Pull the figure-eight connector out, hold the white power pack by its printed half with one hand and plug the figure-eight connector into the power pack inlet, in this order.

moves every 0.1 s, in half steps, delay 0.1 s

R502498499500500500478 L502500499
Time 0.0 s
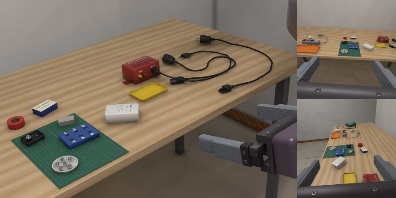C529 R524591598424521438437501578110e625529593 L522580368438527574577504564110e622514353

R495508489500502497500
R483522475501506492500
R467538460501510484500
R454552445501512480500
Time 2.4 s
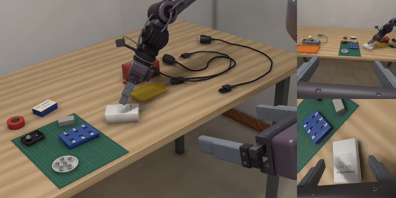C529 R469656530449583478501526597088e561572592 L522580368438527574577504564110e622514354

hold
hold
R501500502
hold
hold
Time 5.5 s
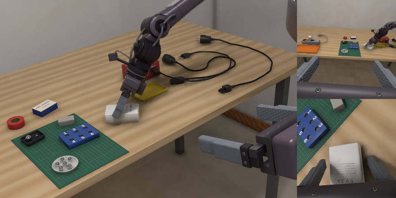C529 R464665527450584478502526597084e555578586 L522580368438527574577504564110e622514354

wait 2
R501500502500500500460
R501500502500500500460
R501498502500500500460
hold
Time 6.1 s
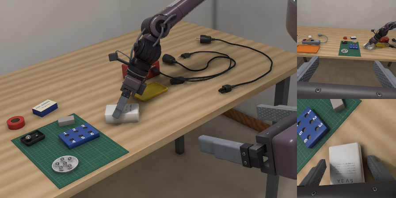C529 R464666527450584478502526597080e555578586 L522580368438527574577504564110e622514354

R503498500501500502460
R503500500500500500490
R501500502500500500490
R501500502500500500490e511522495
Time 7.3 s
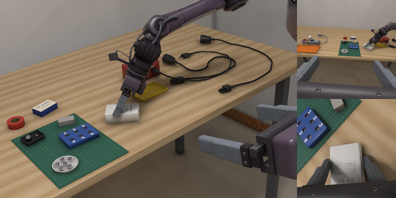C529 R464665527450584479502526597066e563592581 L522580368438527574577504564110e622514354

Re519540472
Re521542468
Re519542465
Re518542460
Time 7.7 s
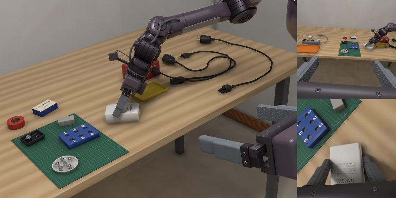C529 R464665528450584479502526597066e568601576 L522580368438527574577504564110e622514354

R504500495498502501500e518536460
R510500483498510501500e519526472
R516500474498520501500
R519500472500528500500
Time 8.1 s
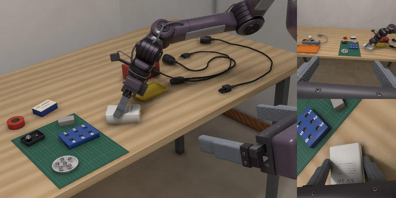C529 R465665525448584482507526596066e573609568 L522580368438527574577504564110e622514354

R517500476498534501500
R515500482498538501500
R511500488498538501500
R510500490498536501500
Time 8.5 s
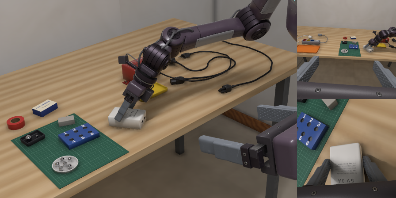C529 R469665521445584496532526591066e576612565 L522580368438527574577504564110e622514354

R510500493498536501500
R510500493500538500500
R508500494500538500500
R509500496498536501500
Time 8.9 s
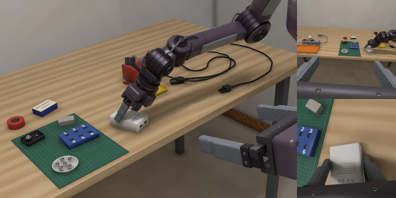C529 R470665519447584511556525579066e576613562 L522580368438527574577504564110e622514354

R509500499498536501500
R509500499500538500500
R509500499500538500500
R509500499500536503500
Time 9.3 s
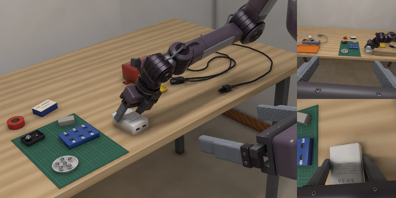C529 R472665519452584526576525559066e571613560 L522580368438527574577504564110e622514354

R509500499500536503500
R509500499500538500500
R507500500500538500500
R506500498500536503500
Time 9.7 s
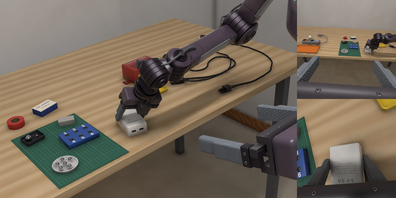C529 R474665518461584539590525535066e564612557 L522580368438527574577504564110e622514354

R509500499500536503500
R509500499500538500500
R508500501500538500500
R507500500500536500500
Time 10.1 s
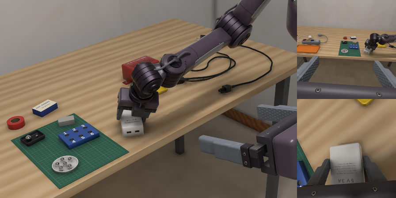C529 R476665517474584548596525508066e559611551 L522580368438527574577504564110e622514354

R509500499500536500500
R509500499501536502500
R509500499501536502500
R509500499501538502500
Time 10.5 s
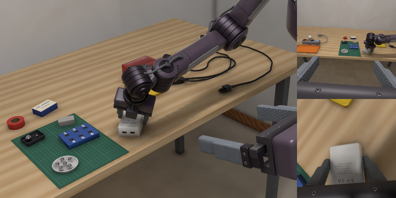C529 R477665517488584554595526481066e554611545 L522580368438527574577504564110e622514354

R506500498501536502500
R506500498500532500500
R507500500500526500500
R506500501501520502500e482490481
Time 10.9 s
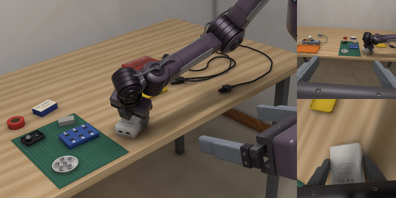C529 R479665516503584555587525457066e550610538 L522580368438527574577504564110e622514354

R503500500501514502500
R503500500
R501500502500502500500
hold
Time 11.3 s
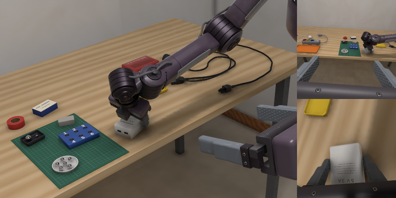C529 R479665516507583555583526450066e548608536 L522580368438527574577504564110e622514354

hold
R502500503501500502518
hold
hold
hold
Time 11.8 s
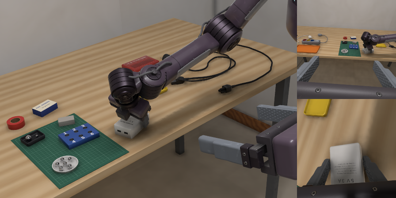C529 R479665516507583555582526449066e548608535 L522580368438527574577504564110e622514354

hold
hold
R501492502498498501500
R500476503493498505500
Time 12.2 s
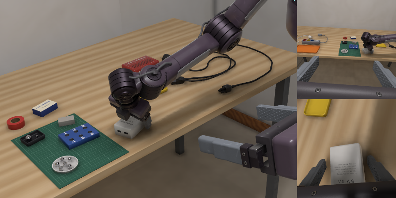C529 R479665516507583555582526450084e548608536 L522580368438527574577504564110e622514354

R500458507487496506500
R500438514482490510500
R504432527481484511500
R513454547491476504500
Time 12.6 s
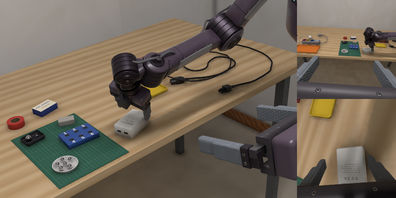C529 R479656517500588547583526451084e551609543 L522580368438527574577504564110e622514354

R522478565500470497460
R523494572505468494500
R525502573509468491500
R525504573510468493500
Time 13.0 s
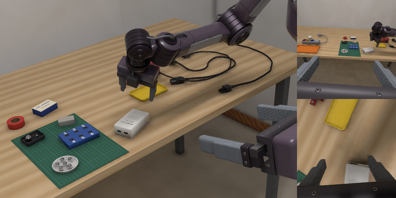C529 R482650530491589544592525469084e561611555 L522580368438527574577504564110e622514354

R523504572508468494500
R523504572510468493500e550494543
R525504573510468493500e552492539
R523502572508468494500e559496532
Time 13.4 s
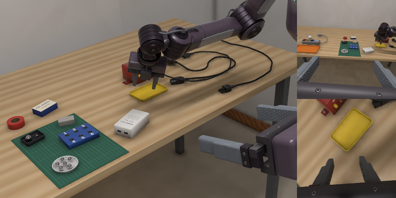C529 R487651545484587547598520495044e573610566 L522580368438527574577504564110e622514354

R525504570510468493500
R525504570510468493500
R522504570508468494500
R522504570508468494500
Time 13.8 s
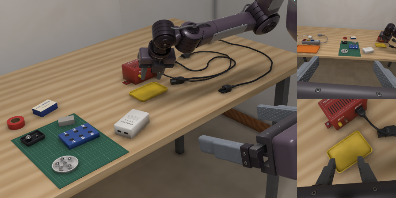C529 R493652561477585548597515521044e587610571 L522580368438527574577504564110e622514354

R524502569510466493500
R525502570510466493500
R523502567508470494500
R520504559508474494500
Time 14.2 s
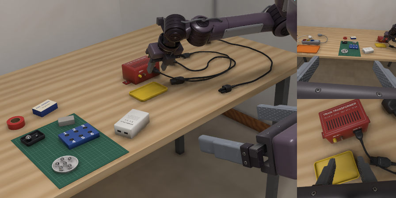C529 R497652577469583546588507547044e603612567 L522580368438527574577504564110e622514353

R517502549507478495500
R514502537505484497500
R510502525503488498500
R505500514
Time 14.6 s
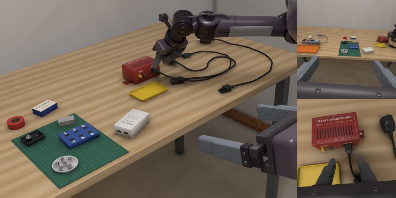C529 R501653587464582544579502561044e611615558 L522580368438527574577504564110e622514353

hold
hold
hold
R499508506500500500494e496502501
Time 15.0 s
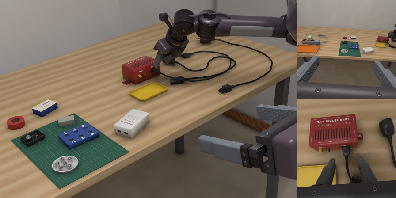C529 R502653589463582544577501563044e612616557 L522580368438527574577504564110e622514353

R494520512e491502501
R488530518e488502504
R486534522501502502500e485502506
R488532518e485502503
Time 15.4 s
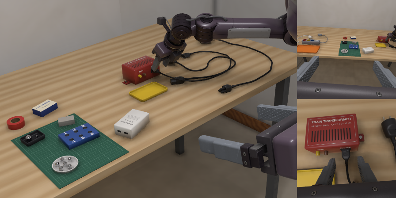C529 R499658592464582544578500563044e610616557 L522580368438527574577504564110e622514353

R490526514e485500503
R494520512e488500504
R494514509e490502502
Re494500502
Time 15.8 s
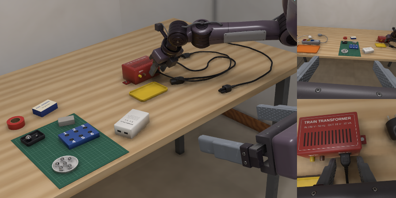C529 R497664595464582545578500563038e607616558 L522580368438527574577504564110e622514353

R501500502
R504500502502500499500
R504500502502500499462
hold
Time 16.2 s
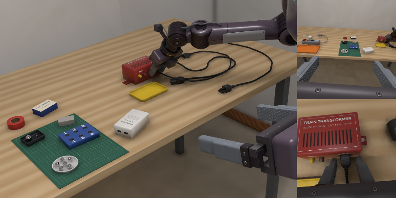C529 R497664595464581545578500563031e606616559 L522580368438527574577504564110e622514353

hold
hold
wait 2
Le509508499
Le524520500
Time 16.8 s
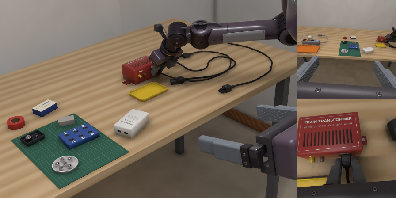C529 R497664595464581545578500563019e606616559 L522580368438527574577504564110e622514353

Le532530500
Le534534500
Le532534500
Le526534499
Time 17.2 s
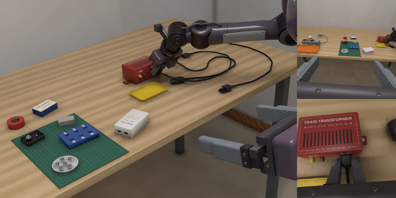C529 R497664595464581545578500563019e607616559 L522580368438527574577504564110e629520354

Le523538498
Le520540498
Le522540499
Le519542499
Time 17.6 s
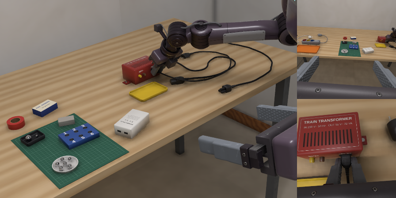C529 R497664595464581545578500563019e606616559 L522580368438527574577504564110e635528353

Le513544498
Le513542498
Le510542498
Le508544497
